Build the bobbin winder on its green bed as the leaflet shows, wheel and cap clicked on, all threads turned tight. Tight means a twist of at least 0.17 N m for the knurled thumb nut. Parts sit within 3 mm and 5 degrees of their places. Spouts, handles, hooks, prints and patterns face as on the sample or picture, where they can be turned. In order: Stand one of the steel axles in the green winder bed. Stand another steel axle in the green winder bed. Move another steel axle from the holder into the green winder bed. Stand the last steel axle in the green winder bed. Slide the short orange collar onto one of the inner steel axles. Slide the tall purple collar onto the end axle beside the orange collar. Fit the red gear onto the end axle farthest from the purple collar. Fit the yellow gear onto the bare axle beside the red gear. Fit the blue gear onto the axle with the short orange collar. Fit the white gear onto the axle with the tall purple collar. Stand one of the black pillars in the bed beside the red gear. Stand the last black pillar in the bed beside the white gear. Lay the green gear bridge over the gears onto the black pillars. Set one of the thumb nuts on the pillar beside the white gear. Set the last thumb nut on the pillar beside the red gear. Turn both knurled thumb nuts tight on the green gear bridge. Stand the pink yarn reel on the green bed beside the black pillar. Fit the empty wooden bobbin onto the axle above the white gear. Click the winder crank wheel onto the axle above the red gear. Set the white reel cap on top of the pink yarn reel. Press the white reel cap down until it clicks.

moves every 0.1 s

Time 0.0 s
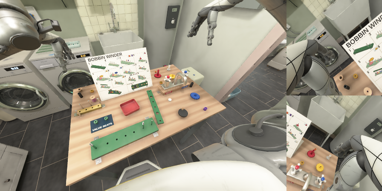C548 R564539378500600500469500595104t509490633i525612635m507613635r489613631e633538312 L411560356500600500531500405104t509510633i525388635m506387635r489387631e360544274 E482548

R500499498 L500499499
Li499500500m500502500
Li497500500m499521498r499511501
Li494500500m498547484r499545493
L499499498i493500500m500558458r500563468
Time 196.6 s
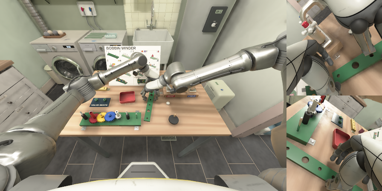C548 R510619350499600500402499518046t513520634i526582635m507582635r489543571e610529321 L516623379500600500402500517028t515480622i517418623m507453581r490457571e426581330 E500548

hold
R500502498 L500501499
R499505498 L499505499
R499510499 L500510499
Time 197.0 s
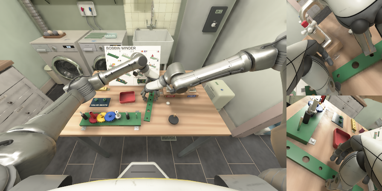C548 R510620350499600500402499518046t513520634i526582635m507582635r489543571e610530321 L516624379500600500402500517028t515480622i517418623m507453581r490457571e425582330 E500548

R499512499 L500512499
R499511499 L500510499
R499508498 L499507499
hold
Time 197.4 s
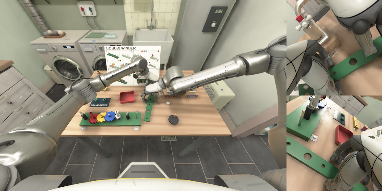C548 R510625350499600500402499518046t513520634i526582635m507582635r489543571e610534322 L516628379500600500402500517028t515480622i517418623m507453581r490457571e426584329 E500548

hold
hold
Lt500497500i500503501
L500500499500501500500t501496500i501504501
Lt501496500
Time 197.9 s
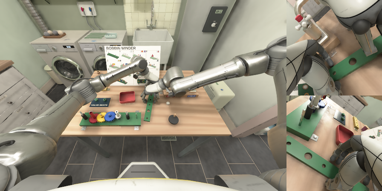C548 R510625350499600500402499518046t513520634i526582635m507582635r489543571e610535322 L516628379500600500402500518025t515478622i517420623m507453581r490457571e426584329 E500548

Lt501496500i501505500
Lt500496500i500505500
Lt501496500i500505500
L498500499t500496500i500505500
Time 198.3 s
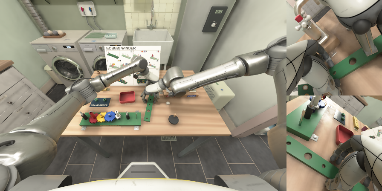C548 R510625350499600500402499518046t513520634i526582635m507582635r489543571e610535322 L516628379500600500402500518019t516474622i517424624m507453581r490457571e426584329 E500548

L498499499t500498499i500503499m500500499
L499498499t500494499i501507498m500500497r500500498
L499497499t501490497i502511496m500500496r500500497
L499495499t501489497r500500497
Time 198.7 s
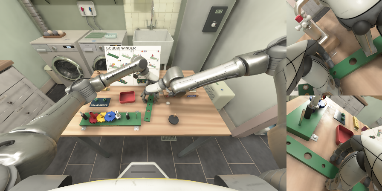C548 R510625350499600500402499518046t513520634i526582635m507582635r489543571e610534322 L516628379500600500402500518017t516473622i518426623m507453577r490457569e426584329 E500548

L499494499t501488497i502512496m500500497r500500497
L500493498500499500500t501488497m500500497r500500497
L500492498t501488497m500500497r500500497
L499491499t501488497m500500497r500500497
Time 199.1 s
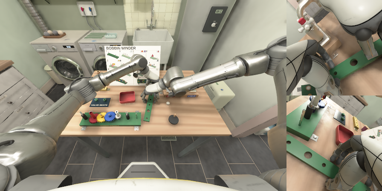C548 R510625350499600500402499518046t513520634i526582635m507582635r489543571e610534322 L516625379500600500402500517016t516472622i518427623m507453574r490457565e426583330 E500548

L499491499t501488497m500500497r500499497
L500493499t501488497m500500497r500499497
Lt501488497m500500497
Lt501488496m500500497r499499498
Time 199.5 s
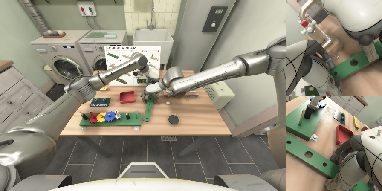C548 R510625350499600500402499518046t513520634i526582635m507582635r489543571e610534322 L516624379500600500402500517016t516472622i518427623m507453570r490456562e426582330 E500548

L499499499t501488496m500499498
R500500499501500499500t501503500i500498500m500499500 Lt501488496m500499498r499498499
R499500498503501499500t501506500i500495500m500495500 Lt501488497
R499499497505501499500t501506500 Lt501488497
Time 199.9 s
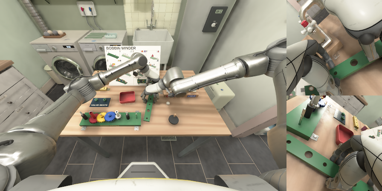C548 R510625350500600502402500518039t514523635i526578635m507579635r489543571e611536322 L516624379500600500402500517016t516472622i518427623m507452568r489454560e426582330 E500548

R499499497504501499500t501505500i500495500m500495500 Lt501488497
Rt501505500i500495500m500495500 Lt501488496
R499499499501500500500t500502500i500495500m500495500 Lt501488496
Ri500499500m501500500 Lt501488496
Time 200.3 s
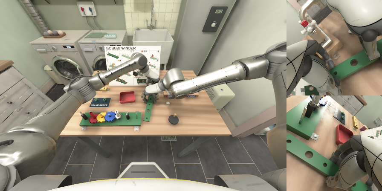C548 R510625349501600505402500519033t514525635i526575636m507575636r489543571e612538321 L516624379500600500402500517016t516472622i518427623m507452567r489453560e426582330 E500548

Rt501509498i499497499m500498499r500500499 Lt501488496
Rt502518495i499494498m500494497r500500497 Lt501488496
Rt502522494i498490498m499491497 Lt500491497i501509497
Rt502520494r500500497 Lt500497499i500503499
R499499499500501500500t502520494i499489497m499490497r500500497 L499499499501501500500t500501500i500499500
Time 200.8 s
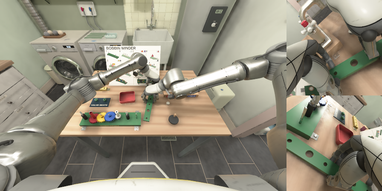C548 R510625349501600505402500519031t515528634i525575636m507575635r489543568e612538321 L516624379500600500402500517016t516472622i518427623m507452567r489453560e426582330 E500548

Rt502520495i499489497r500500497
Rt501519495r500500497 L499498499500500500500t500501500i500498500
Rt501520495r500501497 L496492497500498500500t500502500
R499499498500499500500t501520494r500501497 L491484495500497500500t499504500i499497500
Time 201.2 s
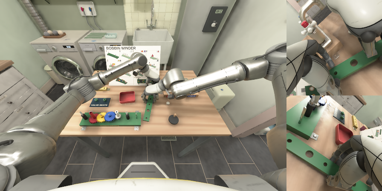C548 R510625349501600505402500520031t515528634i526575635m506575635r489544564e612539321 L515623379500600500402500517018t516473622i518425623m507452567r489453560e425582330 E500548

Rt501520494r500501497 L480477491500496500500t499507500i499494500m500501505r500502504
Rt501520494r500501498 L469473488500494500500m500501506r500501506
R499498499t501520495r500501498 L460472484500493500500m500500508r500501506e457490491
Rt501520495r500501499 L455473482499493500500m500500507r501501506
